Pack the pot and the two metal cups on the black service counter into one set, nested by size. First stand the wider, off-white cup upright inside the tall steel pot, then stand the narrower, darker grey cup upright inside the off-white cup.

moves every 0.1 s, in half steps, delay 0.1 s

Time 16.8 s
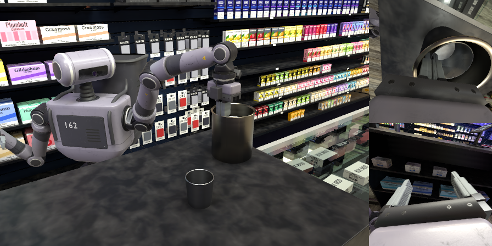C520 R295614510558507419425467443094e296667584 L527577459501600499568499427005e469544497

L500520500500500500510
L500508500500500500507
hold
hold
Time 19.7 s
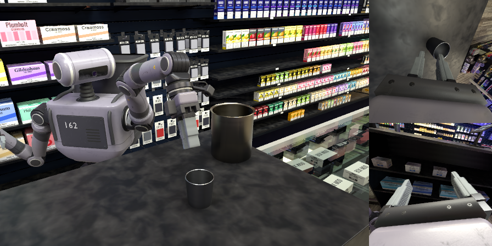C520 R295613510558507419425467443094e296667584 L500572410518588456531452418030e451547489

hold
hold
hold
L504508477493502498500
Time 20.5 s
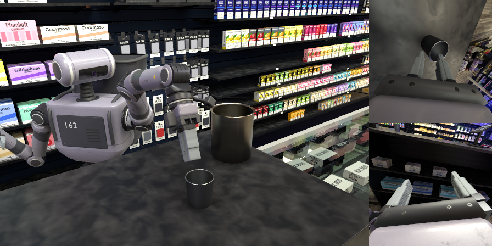C520 R295614510558507419425467443094e296667584 L501578402518586453529449419030e452551486

L506530486510500505500
L503522492507500504500
L503518492504500502500
L502512496
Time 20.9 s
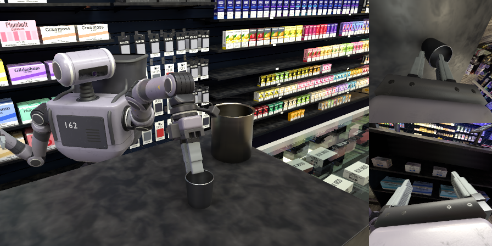C520 R295614510558507419425467443094e296667584 L502584399515590458531456416030e459558481

hold
hold
L500498500500500500470
hold
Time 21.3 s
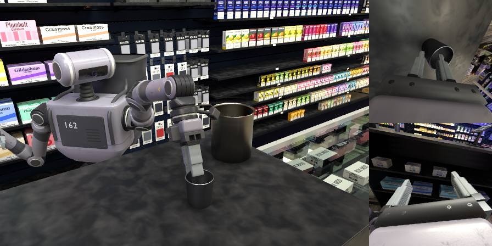C520 R295614510558507419425467443094e296667584 L502585399515590459531456416030e460559481

hold
hold
hold
hold
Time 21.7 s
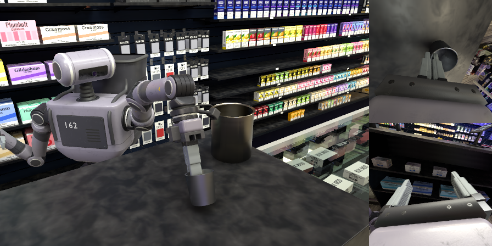C520 R295614510558507419425467443094e296667584 L502585399515590459531456416006e460559480

hold
hold
L502470514497498500500
L505440531493494498500
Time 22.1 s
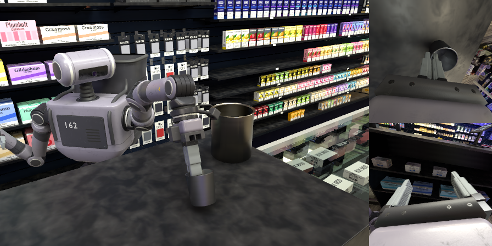C520 R295614510558507419425467443094e296667584 L502584399515590459531456416006e460559480

L508416550492492497500
L513410561492492494500
L517410566493492496500
L519410567494492497500
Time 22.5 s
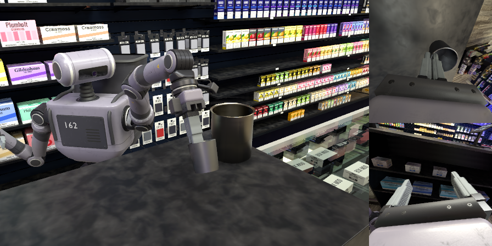C520 R295614510558507419425467443094e296667584 L504567410520587454534450420006e456550487

L524414573494490497500
L530424579496488498500e507460546
L535438585501484501500
L542450592507482504500
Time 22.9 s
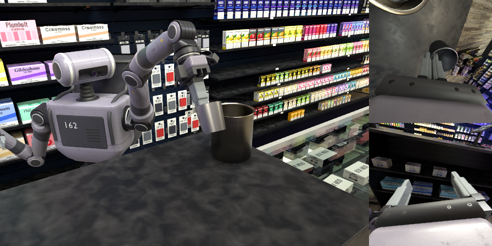C520 R295614510558507419425467443094e296667584 L509552424524585453539447424006e455541497

L547466598510478507500
L550480601511476509500
L550488601514476509500
L548494592514478509500
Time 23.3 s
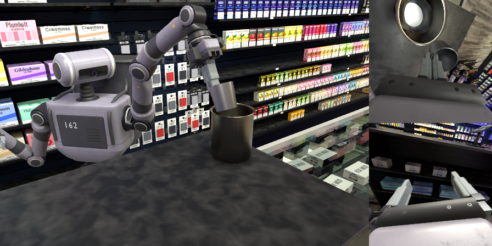C520 R295614510558507419425467443094e296667584 L519544447526589464554455429006e460537504

L536498568511484506500
L521498540507490504500
L508498517
hold
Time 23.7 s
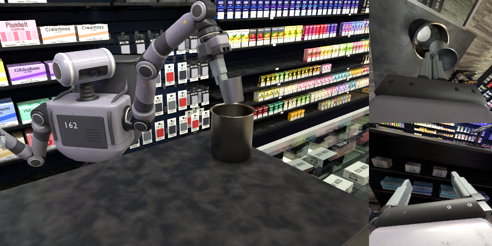C520 R295614510558507419425467443094e296667584 L526543460525593472564463433006e465536507

L500500500
hold
L500502500
L504522496507500504500
L509542492512500510500
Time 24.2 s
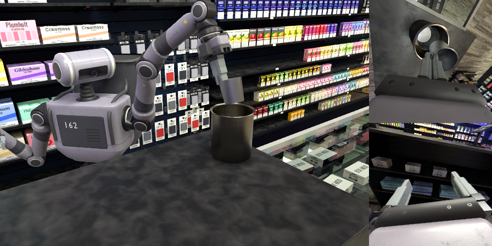C520 R295614510558507419425467443094e296667584 L526544460525593473564463432006e465536507

L515556486514500512500e526516484
L515558486511500512500
L513558488510500510500
L513558488511500509500
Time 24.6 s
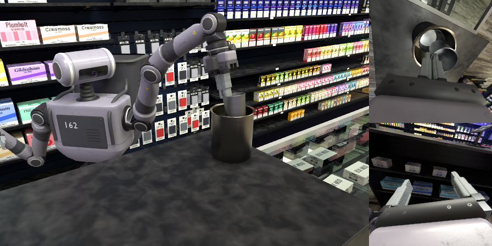C520 R295613510558507419425467443094e296667584 L529555457517597482566475429006e470540504

L510558490512500510500
L506560495511500512500
L501560499511500512500
L499560501514500512500
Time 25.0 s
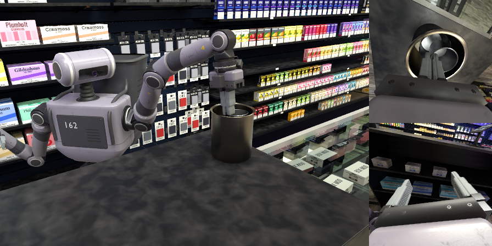C520 R295613510558507419425467443094e296667584 L531568456509599490568486428006e472544499

L500558503514500512500
L500556503512500513500
L499540501
L499526501503500503510
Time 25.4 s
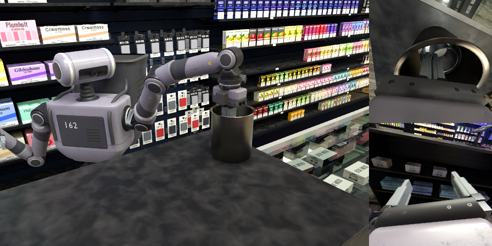C520 R295613510558507419425467443094e296667584 L531580456500600499568499427006e474547495

L499510501501500499507
hold
hold
hold
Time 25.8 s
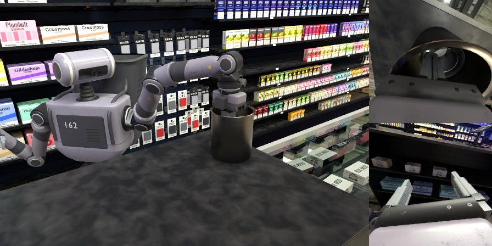C520 R295614510558507419425467443094e296667584 L530582456501600500568499427014e473548494

hold
hold
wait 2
L501474499494500497500
L500446497489500491500
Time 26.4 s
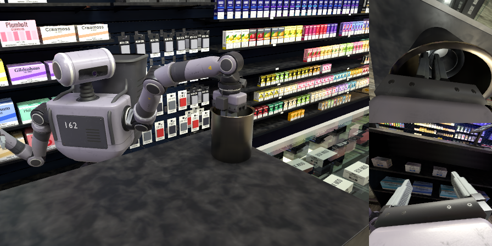C520 R295614510558507419425467443094e296667584 L531582456501600500568500427013e473548494

L499424499484500485500e491474528
L497416500479500481500e482468533
L494414503477502478500e466464534
L491420505477506475527e452462534
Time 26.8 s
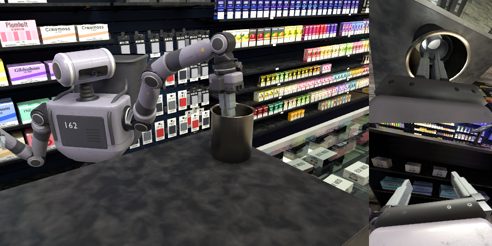C520 R295614510558507419425467443094e296667584 L530566456512598487567482428013e471543499

L489442502485516475500
L489468500492524477500
L492488497501530480500
L493498496505532482500
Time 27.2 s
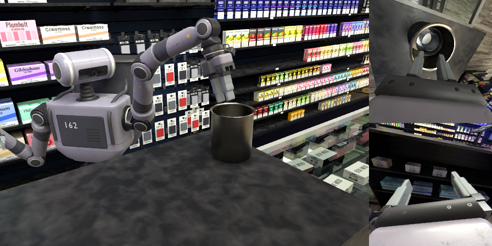C520 R295614510558507419425467443094e296667584 L528555456526593475553465423040e461537505

L493500496505534482500
L490500495505534482500
L490500495505532482500
L490500495505532482500
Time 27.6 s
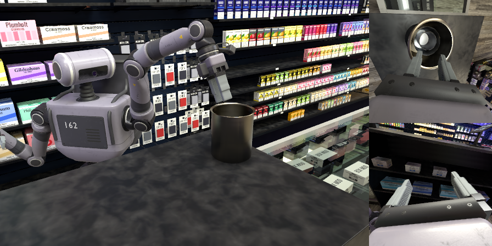C520 R295614510558507419425467443094e296667584 L526555456532590472527463411040e455535507

L492500494505534482500
L490500495505534482500
L490500495506532483500
L490500495506532483500e477496508
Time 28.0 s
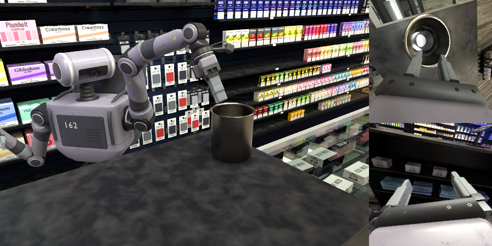C520 R295614510558507419425467443094e296667584 L524555455537587467500465406040e449534509

L492500494505532482500e474500502
L490500495505532482500e473502500
L490500495505534482500e479500506
L490500495505534482500e480498508
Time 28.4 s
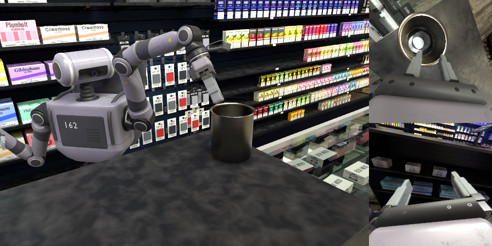C520 R295614510558507419425467443094e296667584 L523555454539584463477469408040e444533510

L490500495503532483500e481500506
L489498494503532483500e483498508
L489498494505532482500e486498508
L490500495506534483500e486500505
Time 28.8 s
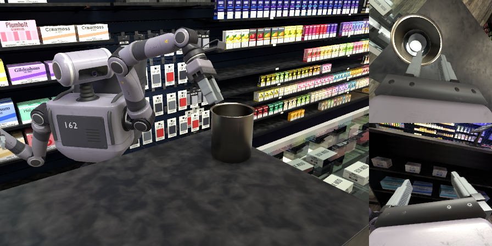C520 R295613510558507419425467443094e296667584 L520555452540580455449478417040e440533512

L487502495506534483500e484502501
L489500494505532482500e484502501
L489500494505532482500e488500508
L489500494505532482500e491498508
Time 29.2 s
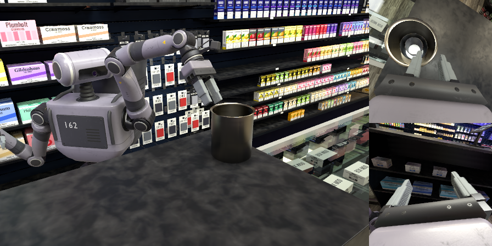C520 R295614510558507419425467443094e296667584 L518555451539576449429490431040e437533513

L490500495503528486500e493500504
L492500497503520489500e494500503
L496500498503512494500e497500503
hold
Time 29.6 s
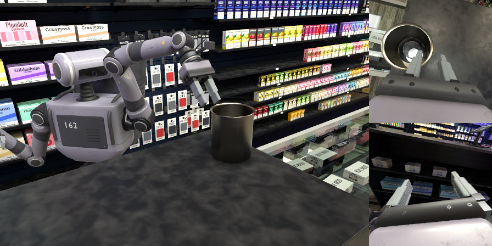C520 R295614510558507419425467443094e296667584 L516555450537574444417500444040e435533514

hold
hold
L509520486
L521540472
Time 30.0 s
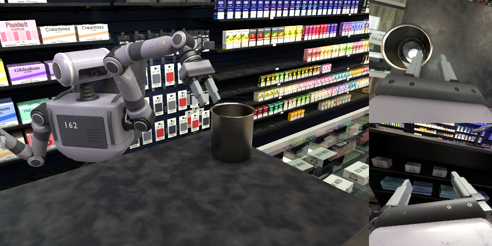C520 R295614510558507419425467443094e296667584 L516555450537574444416500445040e435533514

L527554464
L527550464
L518538472
L511522482
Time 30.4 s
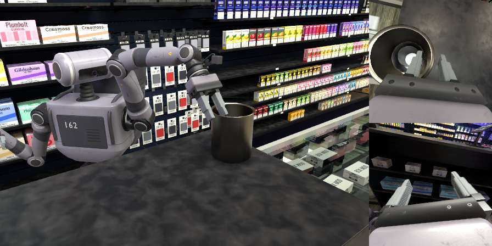C520 R295614510558507419425467443094e296667584 L522566443536575444416500445040e439535509

L504510493
hold
hold
L500500500500500500470
L500500500
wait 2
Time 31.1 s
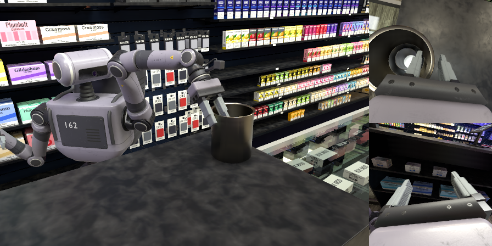C520 R295614510558507419425467443094e296667584 L522568441536575444416500445040e440535507

hold
hold
L500500500
hold
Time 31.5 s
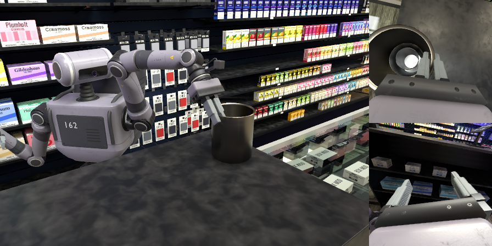C520 R295614510558507419425467443094e296667584 L522568441537575444416500445012e440535507

L500500500500500500497
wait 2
L509500478
L520500457
L526502443
L526502440
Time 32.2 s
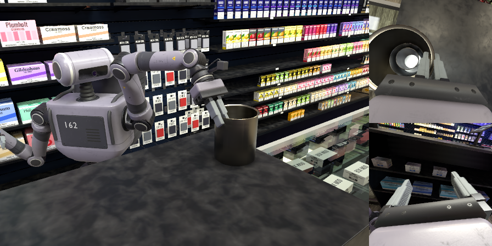C520 R295614510558507419425467443094e296667584 L525567436537575445416501445012e443537504

L526502440
L526502440499500501500
L526502440
L526502440
